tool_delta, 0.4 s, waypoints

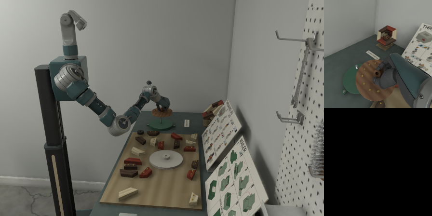R 0 618 1644, -12 88 46, 96 -1 27, 10, tips 15 29 124, 15 65 125, 6 45 63, -10 43 56, -22 42 51. Base. Camera 1648, 0 35 94, 100 0 0

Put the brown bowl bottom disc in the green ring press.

R583519551501498503490t503514496i502488496m500500500r500500500l501499500
